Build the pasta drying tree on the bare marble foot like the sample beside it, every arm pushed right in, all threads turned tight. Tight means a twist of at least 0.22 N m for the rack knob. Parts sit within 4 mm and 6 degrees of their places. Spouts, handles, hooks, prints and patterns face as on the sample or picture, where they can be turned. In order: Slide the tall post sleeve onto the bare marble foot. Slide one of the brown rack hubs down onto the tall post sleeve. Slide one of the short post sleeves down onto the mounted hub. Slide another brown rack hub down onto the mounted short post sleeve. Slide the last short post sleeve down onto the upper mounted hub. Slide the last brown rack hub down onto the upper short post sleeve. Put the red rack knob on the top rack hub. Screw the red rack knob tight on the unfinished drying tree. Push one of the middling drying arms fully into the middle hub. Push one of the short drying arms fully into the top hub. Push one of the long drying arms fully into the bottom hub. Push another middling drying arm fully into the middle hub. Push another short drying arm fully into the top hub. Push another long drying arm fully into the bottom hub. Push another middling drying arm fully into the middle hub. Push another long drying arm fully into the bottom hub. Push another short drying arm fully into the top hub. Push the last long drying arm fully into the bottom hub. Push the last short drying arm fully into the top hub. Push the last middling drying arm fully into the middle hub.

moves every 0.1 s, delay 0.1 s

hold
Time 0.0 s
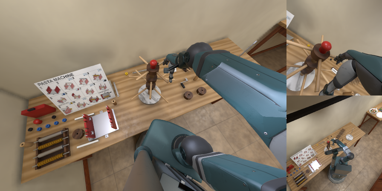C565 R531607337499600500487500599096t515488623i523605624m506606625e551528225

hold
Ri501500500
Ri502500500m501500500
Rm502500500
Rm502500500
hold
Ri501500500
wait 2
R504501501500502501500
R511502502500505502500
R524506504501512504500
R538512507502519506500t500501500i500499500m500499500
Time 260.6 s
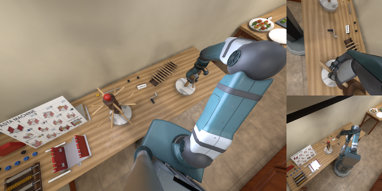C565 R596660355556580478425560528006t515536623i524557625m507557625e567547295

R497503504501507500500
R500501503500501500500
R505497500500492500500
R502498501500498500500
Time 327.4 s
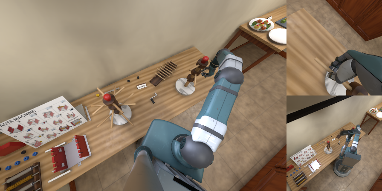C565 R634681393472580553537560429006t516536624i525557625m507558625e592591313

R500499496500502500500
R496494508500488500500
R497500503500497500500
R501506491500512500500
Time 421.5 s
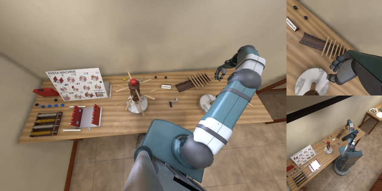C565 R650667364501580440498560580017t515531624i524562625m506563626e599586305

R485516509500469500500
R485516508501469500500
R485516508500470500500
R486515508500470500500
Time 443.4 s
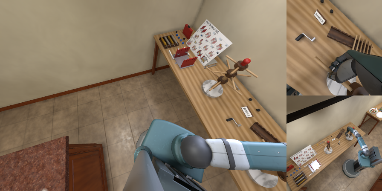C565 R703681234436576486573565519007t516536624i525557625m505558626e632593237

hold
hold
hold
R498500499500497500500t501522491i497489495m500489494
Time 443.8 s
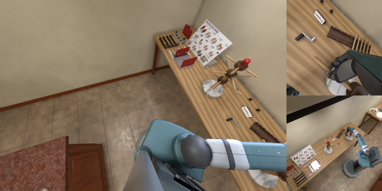C565 R703681234436576486573565519007t517536624i525557625m505558626e632593237

R496500498500496500500t501523490i497488495
R503501499500505500500t501524490i497487495m500488494
R509502499499513500500
R500501498500501501500
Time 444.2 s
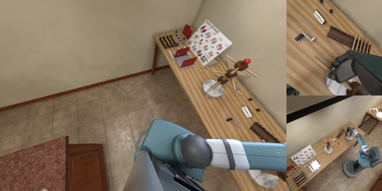C565 R704681234436576488574565517006t516536624i524557625m505558625e632594237

R490498497501486500500
R498499498500498500500
R511501499499515500500
R503501498500503500500
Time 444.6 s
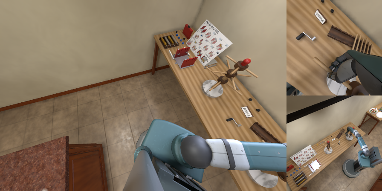C565 R704681233435575488573566517006t516536624i524557625m505558625e633593236

R489498498501485500500
R497498498500497500500
R511501499499515500500
R504501499500503500500
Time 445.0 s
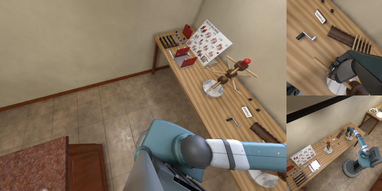C565 R704681233435575488573566517006t516536624i524557625m505558626e633594236

R490498498501485500500
R496498499500497499500
R510502500499515499500
R504501499500503500500
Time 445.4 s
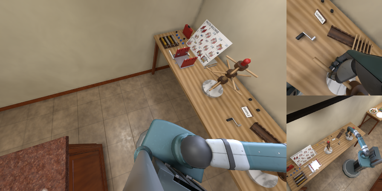C565 R704681233436576488574565517006t516536624i524557625m505558626e633593236

R490497498501485501500
R496498498500497500500
R509503499499514500500t500523491
R504501499500502500500
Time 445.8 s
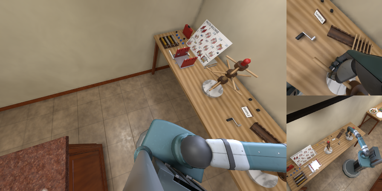C565 R704681233436575488574566517006t516536624i524557625m505558626e633594236

R491496498501486500500
R496497498500497499500
R509503499499513500500
R504502498500503500500
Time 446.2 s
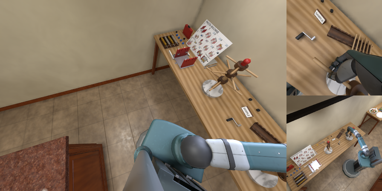C565 R704681232436576487574565517006t516536624i524556625m505557626e633593236

R492496498501487500500
R496497498500497500500
R508504499499513500500
R504502499500502500500
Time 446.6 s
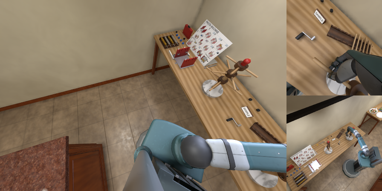C565 R704681232435575488573566517006t516536624i524556625m505557626e633594236

R492495498501486500500
R496497498500497499500
R508504499499513500500
R504502499500503500500
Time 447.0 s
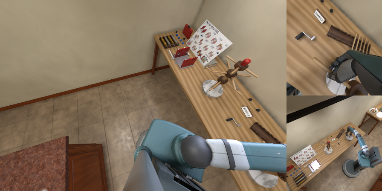C565 R704681232436576488574565517006t516536624i524556625m505557625e633594236

R493495498501487500500
R496496499500497500500
R507504499499512500500t499524490
R503503499500502500500
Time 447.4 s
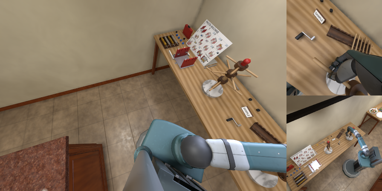C565 R704681232435575488573566517006t516536624i524556625m505557625e633594236

R493495498501488500500
R497496498500497499500
R507504499499511500500
R503502499500502500500
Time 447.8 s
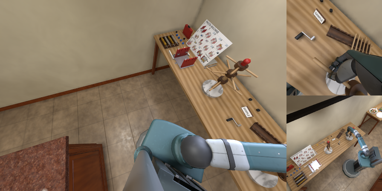C565 R704681232436576488574565517006t515536624i524556625m505557625e633594236

R493495498501488500500
R497496499500497500500
R507504499499511500500
R503502499500502500500
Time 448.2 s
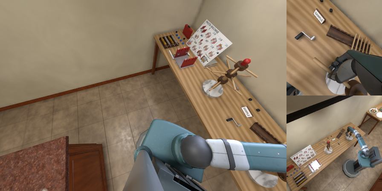C565 R704681232436575488573566517006t515536624i524556625m505557625e633594236

R493495498501488500500
R496496498500496499500
R506503499499510500500
R506504500500506500500
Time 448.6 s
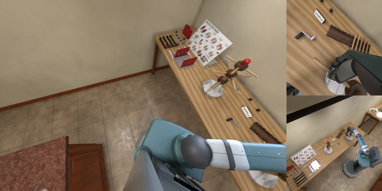C565 R704681231436576487574565518006t515536624i524556625m505557625e633594236

R500500499500497500500
R496496499500496500500
hold
R500500499500499500500
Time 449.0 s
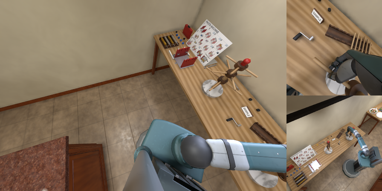C565 R704681231436575487573566518006t515536624i524556625m505557625e633596236

hold
R499499499500499500500
R497498499500496500500
R497498498500495500500
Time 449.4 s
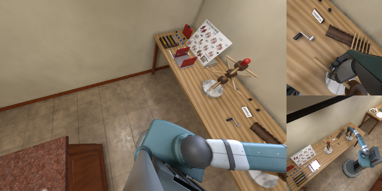C565 R703681231436575487573566519006t515536624i524556625m505557625e632595236

R503502498500503500500
R508505498499510500500
R502501498500501500500
R494495497501489500500
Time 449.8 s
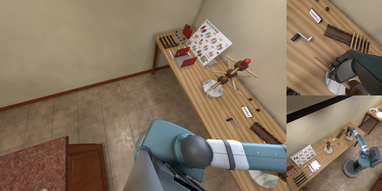C565 R705682231435575489574566515006t516536624i524557625m505557625e633598235

R498498497500497500500
R506504498499509500500
R502501497500502500500
R495495497501491500500
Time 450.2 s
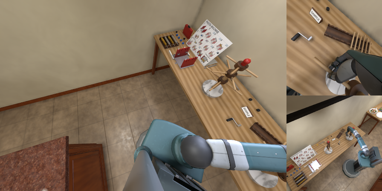C565 R705682231435575489574566515006t516536624i524557625m505557625e633598235

R498497497500498499500
R506503498499509499500
R502502498500501500500
R495496497501490500500
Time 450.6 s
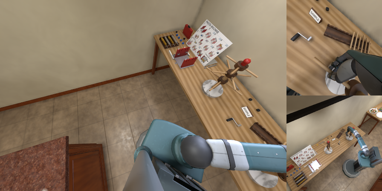C565 R705682231435576489574566515006t516536624i524557625m505557625e633598235

R498497497500498500500
R505503497500509500500
R502502498500501500500
R496496498501491500500
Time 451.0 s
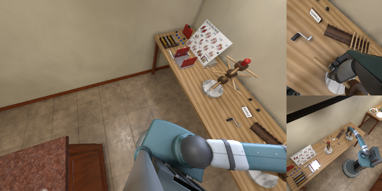C565 R705682230435575489574566516006t516536624i524557625m505557625e633598235

R498497498500498500500
R505503498500508500500
R502502498500501500500
R496496497501492500500
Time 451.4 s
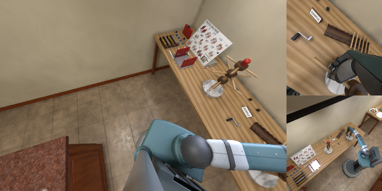C565 R705682230435575489574566516006t516536624i524557625m505557625e633598235

R498497497500498500500t498524490i497487495m500490496
R505502498500508500500
R502502498500501500500
R495497497501492500500
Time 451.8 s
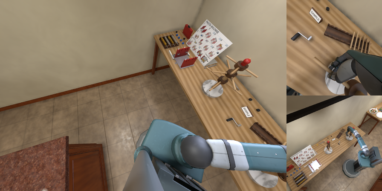C565 R705682230435575489574566516006t516536624i524557625m506557626e633599235

R498498497500498500500
R505502498500508499500
R502501498500501500500
R496497497501492500500
